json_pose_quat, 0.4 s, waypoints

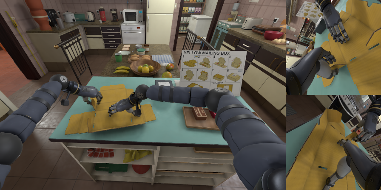R 591 -71 -4, 12 -3 -99, 34 94 2, 96, tips 15 -37 105, 21 130 107, 4 132 107, -13 131 104, -30 124 84. L 709 83 47, 26 -1 -97, 2 100 0, 24, tips 15 -27 125, 21 -66 126, 4 -66 125, -13 -67 122, -28 -69 109. Base. Head -19 40. Camera 126 -28 537, 73 -25 -64, -32 -95 0
{"right": {"position": [0.591, -0.071, -0.004], "rotation": [0.064, 0.174, 0.983, -0.002], "gripper": 0.096, "thumb": [0.015, -0.037, 0.105], "index": [0.021, 0.130, 0.107], "middle": [0.004, 0.132, 0.107], "ring": [-0.013, 0.131, 0.104], "little": [-0.030, 0.124, 0.084]}, "left": {"position": [0.709, 0.083, 0.047], "rotation": [0.131, 0.011, 0.991, -0.002], "gripper": 0.024, "thumb": [0.015, -0.027, 0.125], "index": [0.021, -0.066, 0.126], "middle": [0.004, -0.066, 0.125], "ring": [-0.013, -0.067, 0.122], "little": [-0.028, -0.069, 0.109]}, "base": [0.000, 0.000, 0.000], "head": [-0.326, 0.696]}

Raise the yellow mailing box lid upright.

{"right": {"position": [0.589, -0.072, -0.026], "rotation": [0.053, 0.172, 0.984, -0.017], "thumb": [0.018, -0.033, 0.110], "index": [0.022, 0.128, 0.108], "middle": [0.007, 0.125, 0.113], "little": [-0.031, 0.125, 0.084]}, "left": {"position": [0.711, 0.084, 0.046], "rotation": [0.130, 0.011, 0.992, -0.002], "gripper": 0.025, "thumb": [0.015, -0.026, 0.125], "index": [0.021, -0.067, 0.126], "middle": [0.004, -0.067, 0.126], "little": [-0.028, -0.069, 0.110]}}
